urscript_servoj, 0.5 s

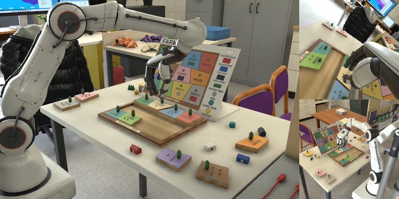R joints 23 25 78 1 113 -149, 593 -83 901, -2 7 -100, 8 99 7, 22, tips 21 45 176, 33 88 178, 9 88 178, -14 57 94, -30 55 84. Torso joints 315. Base. Camera -195 -837 1284, 66 67 -35, 71 -70 -1
servoj([0.4085, 0.4416, 1.3625, 0.0181, 1.9775, -2.6043])
rq_move(213)
set_thumb([0.021, 0.045, 0.176])
set_index([0.033, 0.088, 0.178])
set_middle([0.009, 0.088, 0.178])
set_ring([-0.014, 0.057, 0.094])
set_little([-0.030, 0.055, 0.084])
set_torso([0.315])
set_base([0.000, 0.000, 0.0000])

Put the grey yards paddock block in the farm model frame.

servoj([0.2757, 0.1425, 1.7663, 0.2333, 1.6725, -2.3700])
rq_move(212)
set_little([-0.030, 0.055, 0.085])
